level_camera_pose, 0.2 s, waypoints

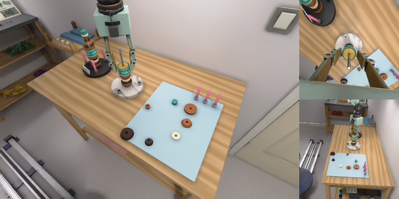R -140 417 569, 0 100 0, 100 0 10, 70. Camera 567, -2 76 64, 100 3 0
R465604392500600500600500510070

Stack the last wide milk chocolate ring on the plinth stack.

R465602388
